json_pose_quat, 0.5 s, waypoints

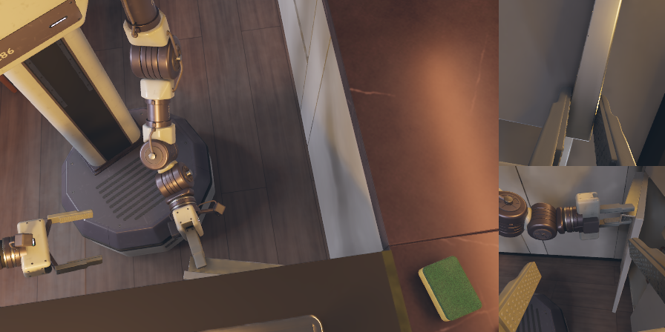R 338 -156 768, 34 87 -35, 94 -30 17, 104. L 534 -7 700, 95 -32 0, 0 0 100, 24. Camera 746 -2 1759, -30 20 -93, 62 78 -3
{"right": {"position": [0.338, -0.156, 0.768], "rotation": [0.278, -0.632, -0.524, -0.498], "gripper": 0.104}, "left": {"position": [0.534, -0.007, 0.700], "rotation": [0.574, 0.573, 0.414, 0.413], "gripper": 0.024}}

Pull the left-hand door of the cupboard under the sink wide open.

{"right": {"rotation": [0.278, -0.632, -0.525, -0.499]}, "left": {"position": [0.507, 0.028, 0.701], "rotation": [0.573, 0.573, 0.414, 0.414], "gripper": 0.018}}
